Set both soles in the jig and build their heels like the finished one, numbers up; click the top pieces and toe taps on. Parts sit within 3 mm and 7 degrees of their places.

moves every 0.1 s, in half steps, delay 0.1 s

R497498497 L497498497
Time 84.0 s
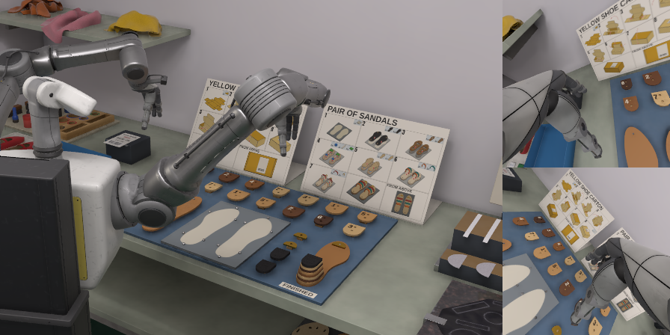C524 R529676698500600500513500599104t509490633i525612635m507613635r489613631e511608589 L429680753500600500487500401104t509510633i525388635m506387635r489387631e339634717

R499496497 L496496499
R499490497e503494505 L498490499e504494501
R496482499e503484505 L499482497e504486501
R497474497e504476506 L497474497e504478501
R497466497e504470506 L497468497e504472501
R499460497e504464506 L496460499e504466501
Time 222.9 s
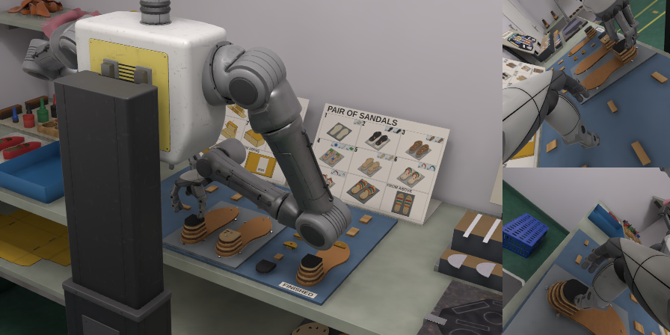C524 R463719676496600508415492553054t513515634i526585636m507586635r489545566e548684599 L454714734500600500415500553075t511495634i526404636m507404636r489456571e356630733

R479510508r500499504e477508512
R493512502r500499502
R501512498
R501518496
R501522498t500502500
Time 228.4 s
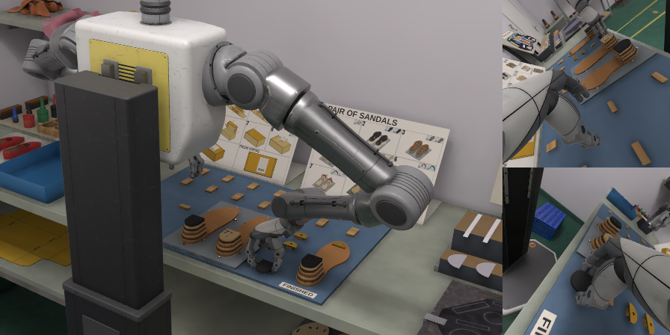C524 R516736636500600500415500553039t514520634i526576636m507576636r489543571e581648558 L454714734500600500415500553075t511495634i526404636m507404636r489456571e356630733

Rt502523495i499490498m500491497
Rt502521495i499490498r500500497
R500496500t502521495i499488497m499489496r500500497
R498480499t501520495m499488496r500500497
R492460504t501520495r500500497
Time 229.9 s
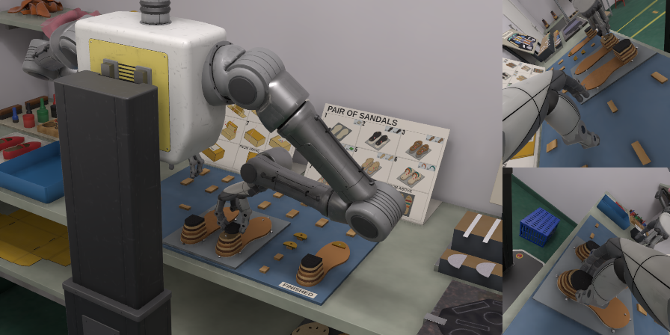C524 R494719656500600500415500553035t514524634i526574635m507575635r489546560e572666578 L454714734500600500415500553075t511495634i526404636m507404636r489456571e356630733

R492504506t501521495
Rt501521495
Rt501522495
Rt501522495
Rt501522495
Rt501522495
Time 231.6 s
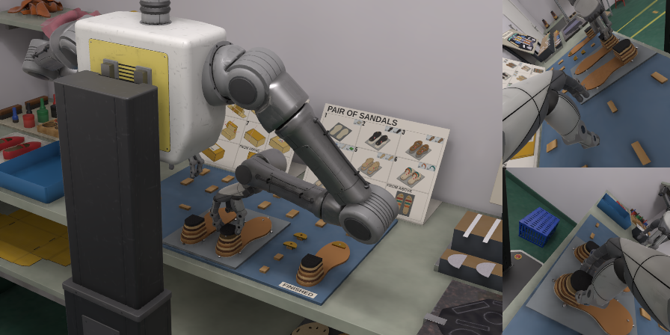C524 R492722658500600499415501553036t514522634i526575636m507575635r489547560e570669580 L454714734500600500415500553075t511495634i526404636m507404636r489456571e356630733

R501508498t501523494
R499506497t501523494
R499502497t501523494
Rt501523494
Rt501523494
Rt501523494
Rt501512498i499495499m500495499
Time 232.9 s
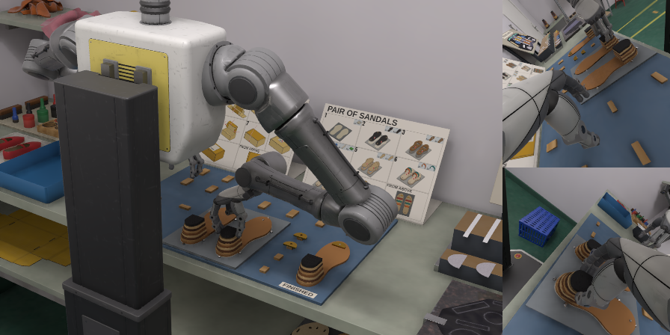C524 R492724658500600499415501553041t514520634i526577636m507577636r489547560e570669580 L454714734500600500415500553075t511495634i526404636m507404636r489456571e356630733

R499476497t499494500i500509500m500508500r500498505
R486472506t499495500i500507500r500497507
R467482517t500499500r500497507
R460494521t500502500r500499506
R467506517r500500504
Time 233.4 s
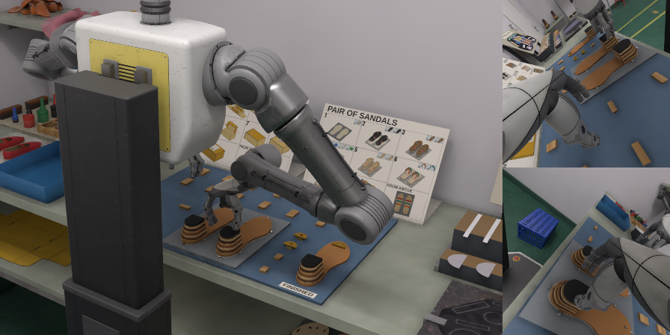C524 R487719661500600499415501553053t513515634i526585636m507585636r489543567e568671584 L454714734500600500415500553075t511495634i526404636m507404636r489456571e356630733

R480512508r500500503
R491512501
R499512497 L501498496
R501516496
R501522496
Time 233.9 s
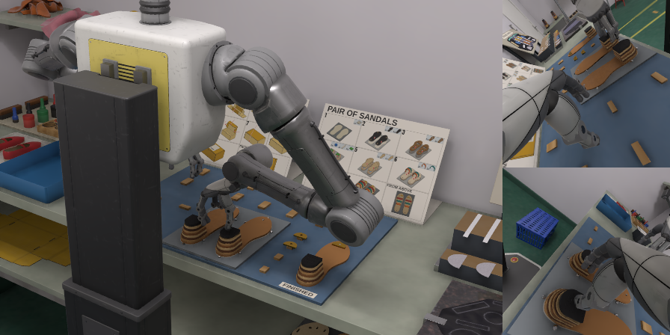C524 R484721663501600499415501553053t513515634i526585636m507585636r489543571e564675588 L454714734500600500415500553075t511495634i526404636m507404636r489456571e356630733

R501524496t500503501
R503526497
R504526495
Rt501505501
hold
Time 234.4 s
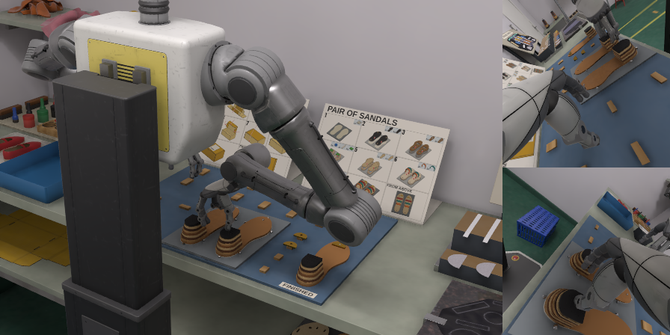C524 R483722663503600498416503553054t513515634i526585636m507585636r489543571e563675589 L454714734500600500415500553075t511495634i526404636m507404636r489456571e356630733

Rt501505501
R504516495t501506501
R504502495
R503490497t501505500
R501480496
R499480496t500499499
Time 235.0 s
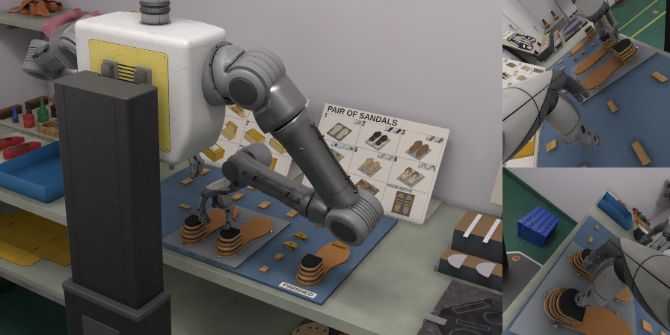C524 R484721663502600498415503553049t513520635i526585636m507585636r489543571e564675588 L454714734500600500415500553075t511495634i526404636m507404636r489456571e356630733

Rt500497500
Rt499496500
hold
hold
Rt500499500i499501500m500499499
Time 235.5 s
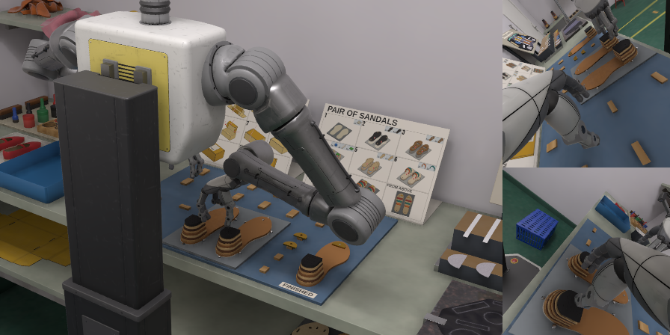C524 R484718663500600499415501553052t513517634i526585636m507585636r489543571e565674588 L454714734500600500415500553075t511495634i526404636m507404636r489456571e356630733

Rt499494501i498508501m499488495
Rt497484501i494518501m498472478
Rt497477499i494524499m499465458
Rt497479497i493519497m501475453
hold
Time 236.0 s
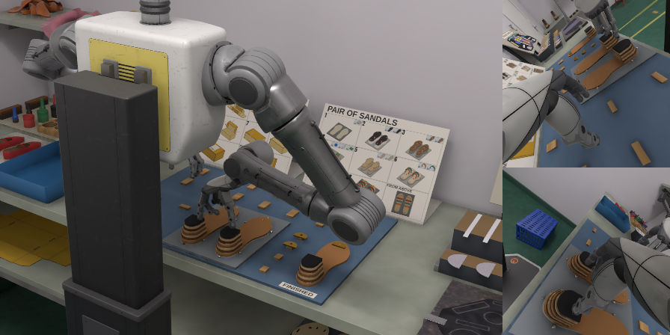C524 R484718663500600499415501553064t510499635i520606636m505552604r489543571e565674588 L454714734500600500415500553075t511495634i526404636m507404636r489456571e356630733

Rt499494499
Ri499501500m500500495
Rm500500498
Rt500504501i499496501
R507488498500506500500t501507501i499491501
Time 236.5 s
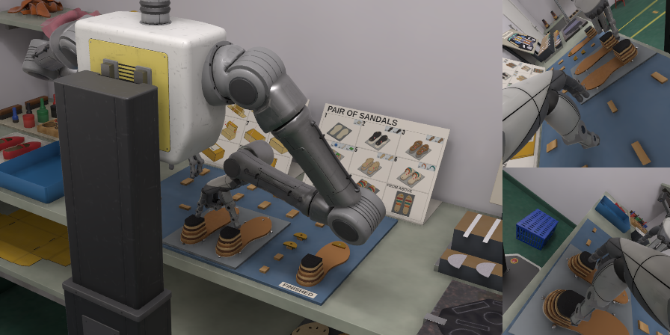C524 R484718663500600499415501553074t509490633i517612634m507547580r489543571e565674588 L454714734500600500415500553075t511495634i526404636m507404636r489456571e356630733

R515474499500516500500t502510501i500488501
R536478499500532500500t502511500i500489500
R559494498500550500500t502510500i500489498
R572508498503560499500t502510497i500490495
R576516499503562499500t502510494i500490492
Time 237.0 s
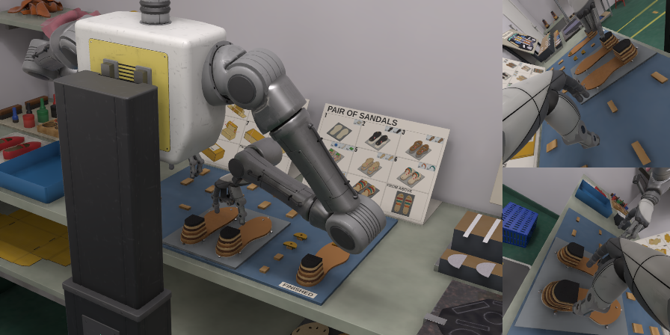C524 R494715663499600499435501576050t511504634i516594634m507547580r489543571e563674578 L454714734500600500415500553075t511495634i526404636m507404636r489456571e356630733

R575522501501562498500t502510491i500490490
R573526502501562498500t503510491i501490493
R573526502501562498500t502510494i500496496
R573526501501564496500i500496499
R573526501501564496500t500500499i500497500
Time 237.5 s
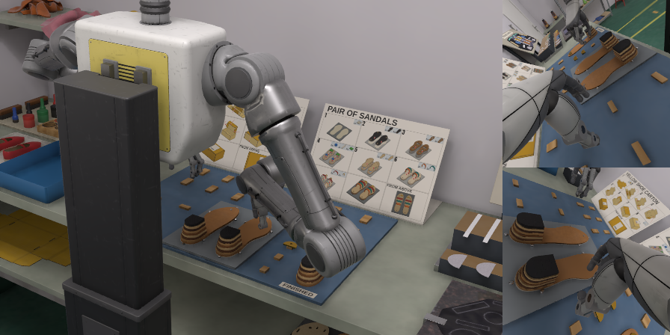C524 R514721664499600499487501599027t515521623i517581624m507547580r489543571e549677559 L454714734500600500415500553075t511495634i526404636m507404636r489456571e356630733

R571528502501562496500
R569530501501560496500t500499500
R563532501501558496500t500503500
R548530501501548498500
R528526498501534498500t501503500
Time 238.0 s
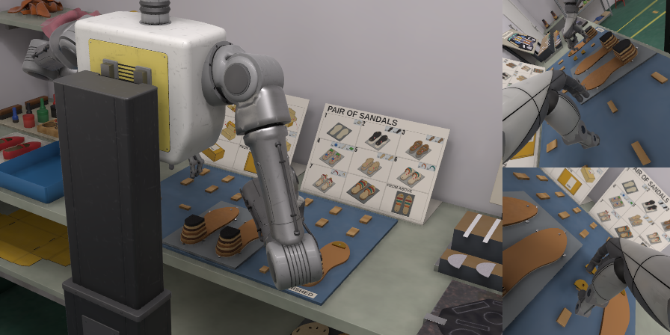C524 R533729665499600500542501591025t515521622i517578624m507547580r489543571e528684554 L454714734500600500415500553075t511495634i526404636m507404636r489456571e356630733

R513516500501520498500
hold
R501502498
hold
hold
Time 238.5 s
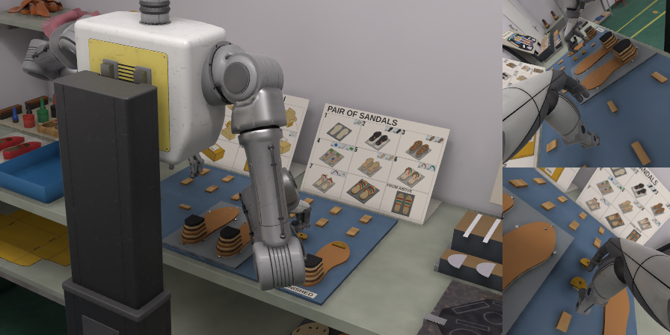C524 R535732665500600500553500585022t515523622i517578624m507547580r489543571e521686556 L454714734500600500415500553075t511495634i526404636m507404636r489456571e356630733

hold
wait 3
R501510498t500502500i500497500
R503522499t501505500i501495500
R503524499i501495500
R501520498t501505500i501495500
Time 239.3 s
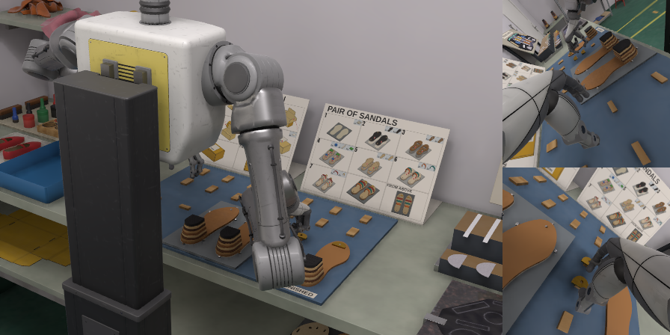C524 R536735666500600500553500585019t515525622i517575624m507547580r489543571e520686556 L454714734500600500415500553075t511495634i526404636m507404636r489456571e356630733

R501512498t501505500i500495500
Rt501505500i500495500
Rt501505500i500495500
Rt501505500i501495500
Rt501505500i501495500
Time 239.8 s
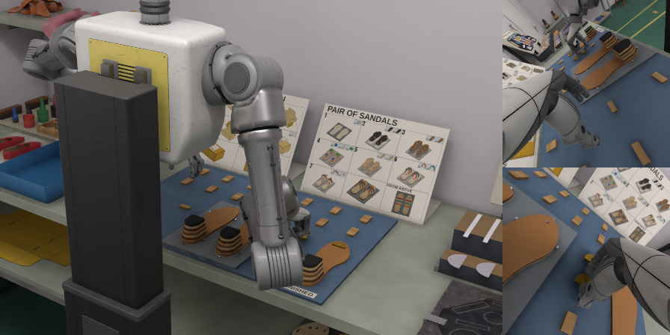C524 R536738666500600500553500585008t517533622i518568624m507547580r489543571e520686556 L454714734500600500415500553075t511495634i526404636m507404636r489456571e356630733

Rt500502499i500498499
Rt501505498i501495497m500500498r500500499
R499498497t501508497i501492496m500500496r500500497
R499482497t501506498i501494498
R498468499t501507497i501494497m500500497r500500497
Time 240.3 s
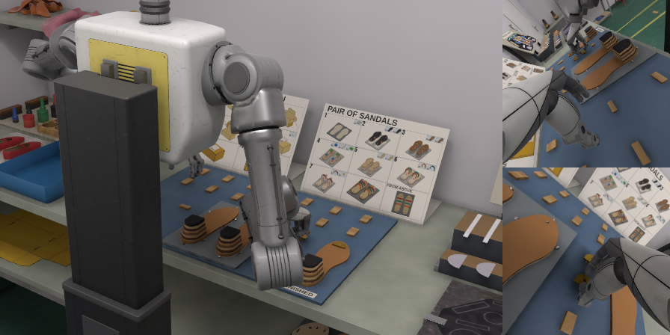C524 R536738666500600500553500585007t517534623i519567624m507547578r489543570e520686556 L454714734500600500415500553075t511495634i526404636m507404636r489456571e356630733

R487468513t501508497i501493497m500500497r500500497
R474474529t501509497i501491496m500500497r500500497
R455482549
R442488563t501509497m500500497r500501497e470526572
R433494571e468524580
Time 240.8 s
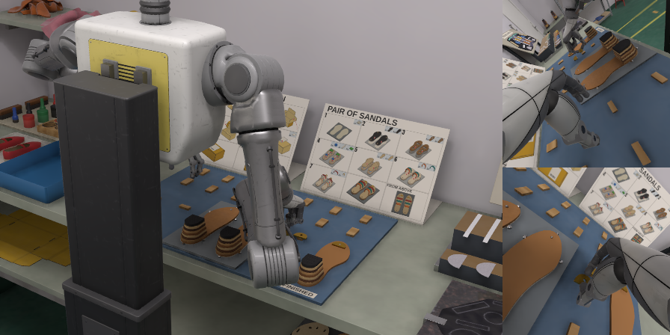C524 R530731672500600500553500585007t517534622i518567624m507547574r489543565e517689563 L454714734500600500415500553075t511495634i526404636m507404636r489456571e356630733

R432496573t501509497m500500497r500501497e486518584
R432496573t501509497m500500497r500501497e520512586
R433498571e544506592
R435498571e550500600
R437498570t501509497m500501499r500502499e527496599
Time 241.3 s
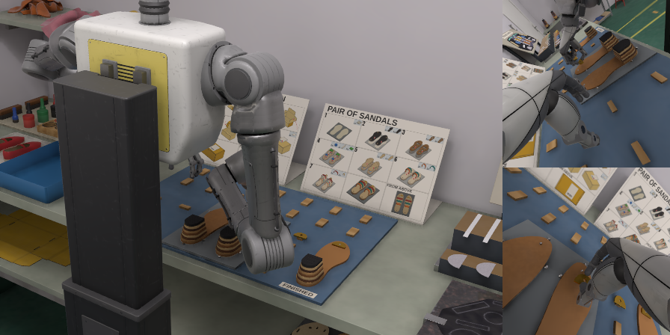C524 R511730693500600500553500585007t517534622i518567624m507547569r489545561e517694586 L454714734500600500415500553075t511495634i526404636m507404636r489456571e356630733

R441498565e492496584
R444498556e470498568
R454498546
R466502535
R481508521
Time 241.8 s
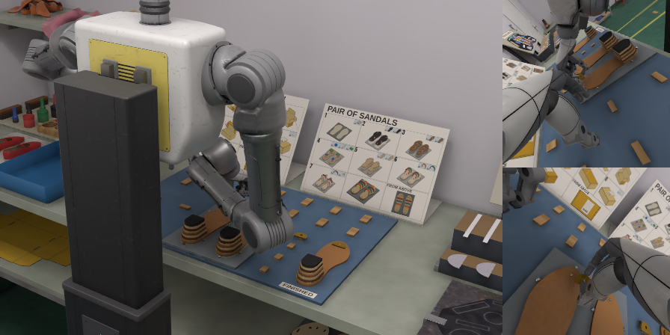C524 R495730710500600499553500585007t517534622i518567624m507548568r489547560e515693607 L454714734500600500415500553075t511495634i526404636m507404636r489456571e356630733

R491512510
hold
hold
hold
R501502496504500501500t501512496i502488495r500499501
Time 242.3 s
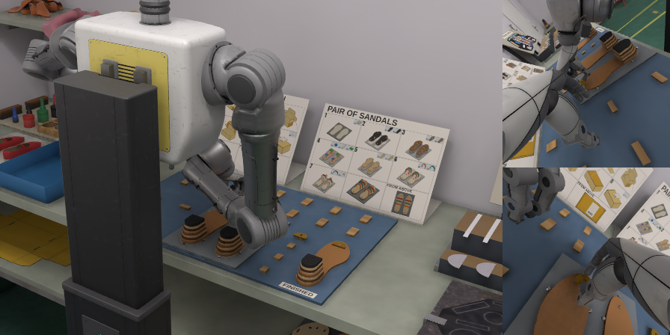C524 R492732713500600500553500585007t517534622i518567624m507548568r489547560e513693611 L454714734500600500415500553075t511495634i526404636m507404636r489456571e356630733

R501506496508502502500t502521492i504480489m500500501r500499502
R504508495510504503500t503525490i505477487
R503506497510504503500t503525489i505476486
R501506496t503526489i505475486
R501506496t503527488i505475485
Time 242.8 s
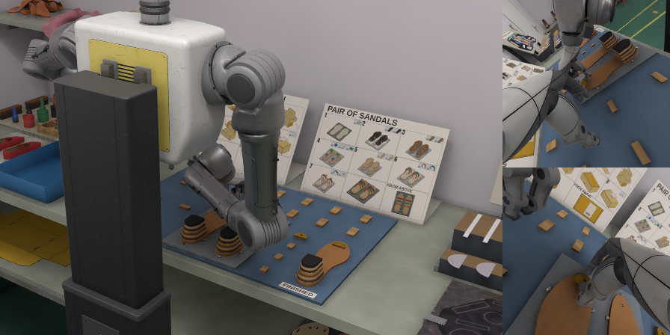C524 R493734713498600506555496583007t517534623i518567624m507548569r489546562e513693607 L454714734500600500415500553075t511495634i526404636m507404636r489456571e356630733

R501508498t503527488i505474485
R501508498t503528487i505473483r500500499
R499510497t504528487
R499512497t503529486i505472482
R501516496t504530486m500500499
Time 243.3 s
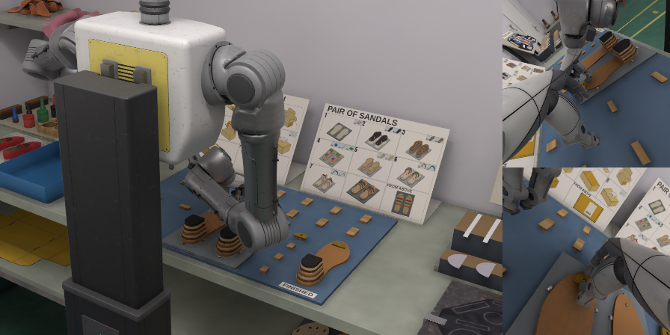C524 R493736713498600507555496583007t517534623i518567624m507548569r489546561e513693607 L454714734500600500415500553075t511495634i526404636m507404636r489456571e356630733

R501520496t504530486i506471481
R501524498t504530486i506470481
R501528498t504531486r500501499
Rt504531487
R499524496t504532487i506471482m500501499
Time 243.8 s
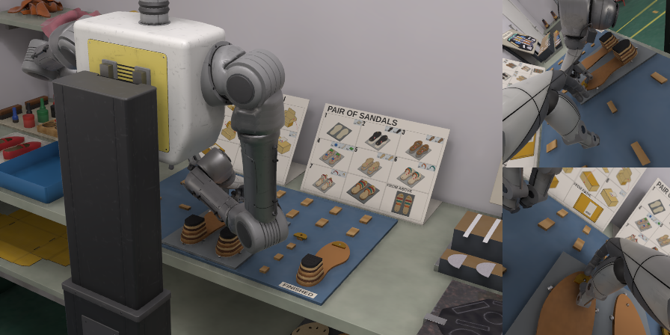C524 R493737713498600508555495583008t517533621i519567623m507548568r489546561e513693607 L454714734500600500415500553075t511495634i526404636m507404636r489456571e356630733

R499518496t504532487e504500499
R499508496t504532487e504500499
R499502496t504532486
R499498496t504532486
Rt504531485
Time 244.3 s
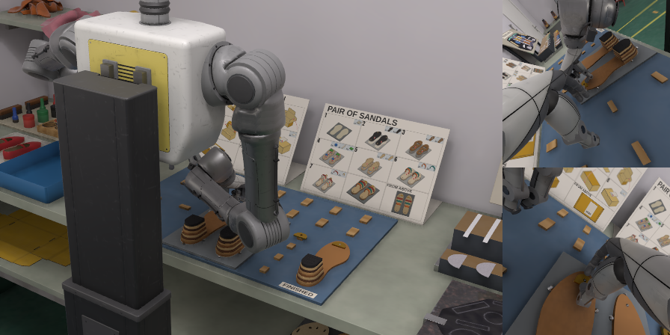C524 R493736713498600507555496584008t517534622i519567624m507549567r489547560e514693607 L454714734500600500415500553075t511495634i526404636m507404636r489456571e356630733

Rt504531485
Rt504531485
Rt504531485
Rt502524490i504477487
Rt500508497i501491496
R501502496t500499500i499500500
Ri500501500
Rt500498500
R501500496i500502500
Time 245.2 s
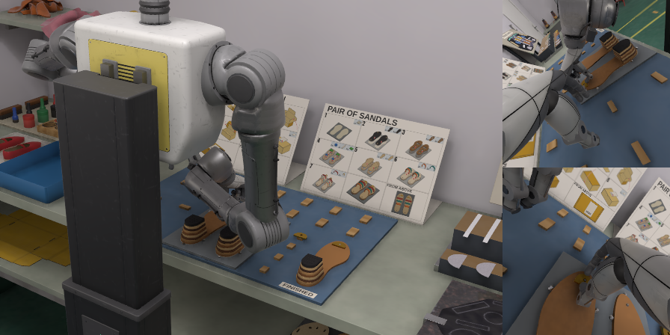C524 R493736713498600507555496583008t517534622i519567624m507549567r489547560e514693607 L454714734500600500415500553075t511495634i526404636m507404636r489456571e356630733

R501496496t499496500i499504500
R506482494t499494500i498508500m500499504r500499503
R516468488t499492500i499509500m500498507r500497506
R538468472498500499500t499493500i499507500m500498508r500497507
R560474456m500499508r500498507e545498464
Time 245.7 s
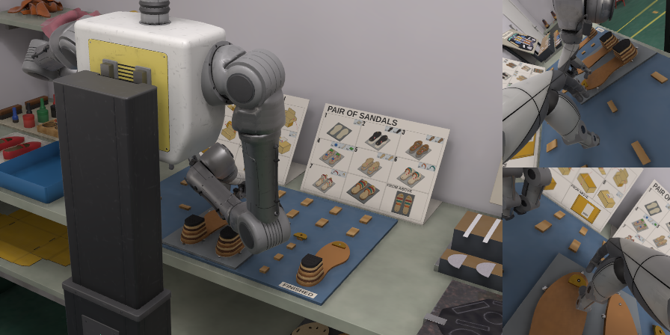C524 R495732712498600506555496583019t516526622i517576624m507547572r489545564e514693606 L454714734500600500415500553075t511495634i526404636m507404636r489456571e356630733

R573482448498498499500i500501500m500500506r500499505
R581490444496498499500r500500504
R582496442
R579498444496500499500m500500501e556486444
R579498444e560482446
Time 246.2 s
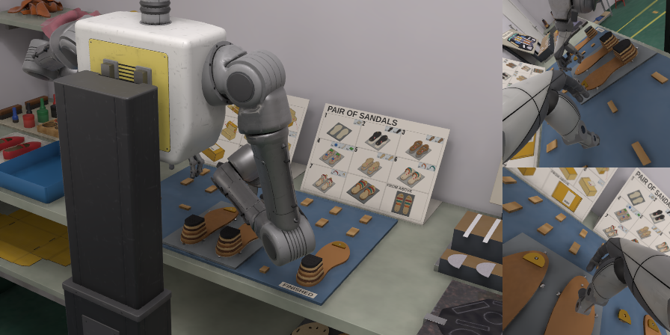C524 R516729697498600504554498584023t515523622i517578624m507547580r489544571e528692592 L454714734500600500415500553075t511495634i526404636m507404636r489456571e356630733

R579500444497498497500e556478444
R577500445e551476445
R574502446498500499500e546474448
R565506454498500499500e539474456
R552508464498500499500
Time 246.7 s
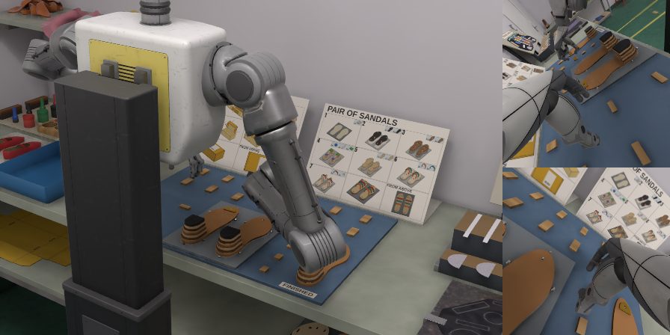C524 R537729683500600501553499585023t515523622i517578624m507547580r489544571e542686576 L454714734500600500415500553075t511495634i526404636m507404636r489456571e356630733

R533512475498500499500
R518514485
R506510494
hold
hold
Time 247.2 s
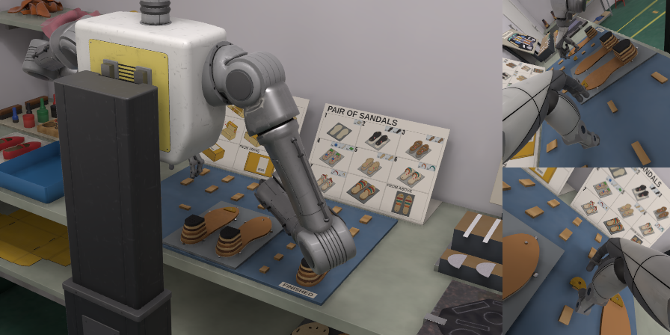C524 R544732678500600500553500585023t515523622i517578624m507547580r489544571e547682569 L454714734500600500415500553075t511495634i526404636m507404636r489456571e356630733

hold
R501510498t501504500i500496500
R501522498t501505500i500494500
R499526497t501505500
R499520497t501505500i501494500
R501510498t501505500i501494500
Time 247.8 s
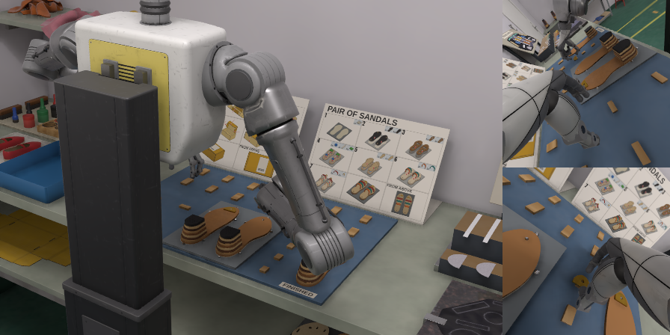C524 R544736678500600500553500585016t516527622i517573624m507547580r489544571e545683569 L454714734500600500415500553075t511495634i526404636m507404636r489456571e356630733

R501502498t501505500i501494500
Rt501505500i501494500
Rt501505500i501494500
Rt500501500i500499500
Rt500504499i500496498m500500499r500500499
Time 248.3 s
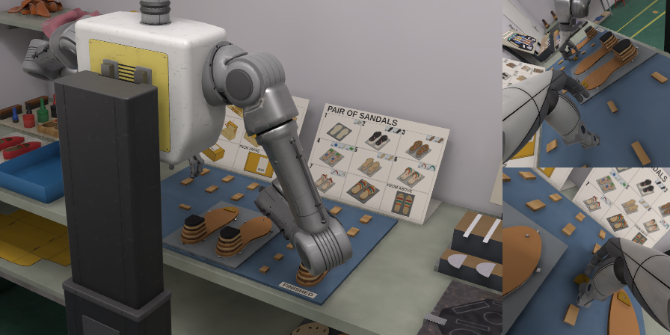C524 R544738678500600500553500585007t517533623i519566625m507547580r489544571e545683569 L454714734500600500415500553075t511495634i526404636m507404636r489456571e356630733

Rt501506498i501494497m500500497r500500497
R501498498m500500496
R501482498t501508498i501493497r500500497
R496466501t501508497i501492496m500500497r500500497
R482466511t501509497i501491496m500500497r500500497
R465474524t501510497m500500497r500500497e492512537
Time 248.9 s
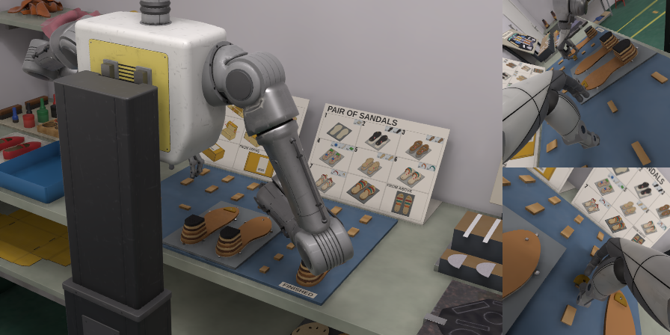C524 R543734678500600500553500585007t517533623i519566624m507547576r489544567e545683569 L454714734500600500415500553075t511495634i526404636m507404636r489456571e356630733

R440482542t501510497m500500497r500501497e477522558
R423490555e460530571
R423494557t501510497m500500497r500501497e454528571
R432496549e456520564
R441500540t501510497m500500497r500501498e464514553
